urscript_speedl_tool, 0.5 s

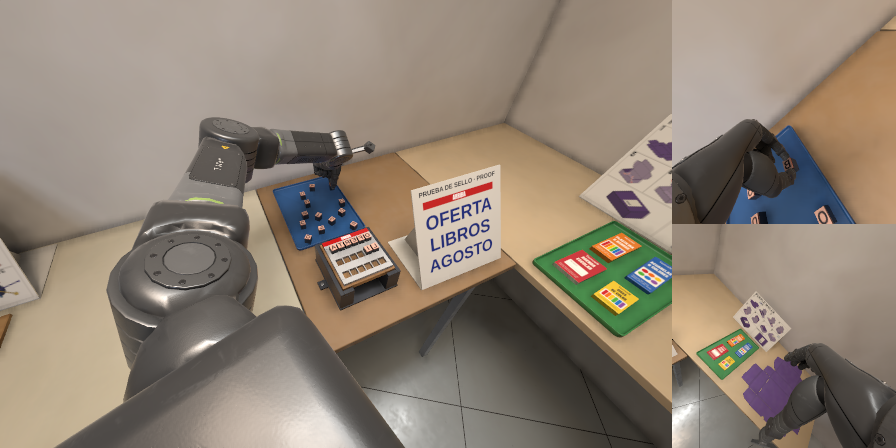R 566 -22 82, 0 100 0, 79 0 61, 96, tips 15 -12 123, 21 106 124, 4 106 125, -13 107 122, -28 104 102. L -16 574 731, 0 100 0, 30 0 -95, 5, tips 15 -32 124, 16 -60 125, 7 -44 71, -10 -40 63, -21 -39 57. Base. Head 52 47. Camera 624, 0 73 69, 100 0 0

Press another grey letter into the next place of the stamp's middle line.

speedl(in_tool([-0.001, -0.001, -0.001, 0.00, 0.00, 0.00]), a=5) # right
rq_move(0) # right
set_thumb([0.000, 0.000, 0.000]) # right
set_index([0.000, 0.000, 0.000]) # right
set_middle([0.000, 0.000, 0.000]) # right
set_ring([0.000, 0.000, 0.000]) # right
set_little([0.000, 0.000, 0.000]) # right
speedl(in_tool([-0.018, 0.233, -0.154, -0.01, 0.00, -0.08]), a=5) # left
rq_move(255) # left
set_thumb([0.000, 0.000, 0.000]) # left
set_index([0.000, 0.000, 0.000]) # left
set_middle([0.000, 0.000, -0.009]) # left
set_ring([0.000, -0.002, -0.010]) # left
set_little([-0.001, -0.001, -0.006]) # left
set_base([0.000, 0.000, 0.000])
set_head([0.00, 0.00])
